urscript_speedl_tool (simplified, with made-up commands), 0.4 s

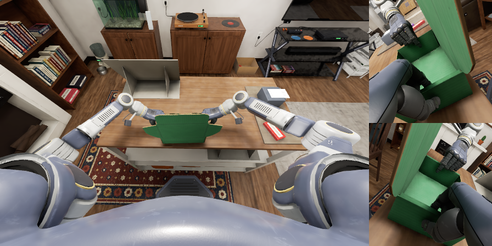R 108 605 336, -23 96 -17, -97 -23 1, 0, tips 16 37 123, 16 57 124, 7 46 62, -10 43 56, -22 42 51. L -122 611 331, 22 96 -16, -98 21 -3, 0, tips 18 -36 123, 17 -55 124, 6 -45 62, -10 -43 56, -22 -42 51. Base. Head 0 60. Camera 1483, 0 86 51, 100 0 0

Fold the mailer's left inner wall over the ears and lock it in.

right: speedl(in_tool([-0.001, -0.002, 0.001, -0.27, -0.07, -0.04]), a=5)
right: rq_move(255)
right: set_thumb([0.000, 0.000, 0.000])
right: set_index([0.000, 0.000, 0.000])
right: set_middle([0.000, 0.000, 0.000])
right: set_ring([0.000, 0.000, 0.000])
right: set_little([0.000, 0.000, 0.000])
left: speedl(in_tool([0.000, 0.000, 0.000, 0.00, 0.00, 0.00]), a=5)
left: rq_move(255)
left: set_thumb([0.000, 0.000, 0.000])
left: set_index([0.000, 0.000, 0.000])
left: set_middle([0.000, 0.000, 0.000])
left: set_ring([0.000, 0.000, 0.000])
left: set_little([0.000, 0.000, 0.000])
set_base([0.000, 0.000, 0.000])
set_head([0.00, 0.00])
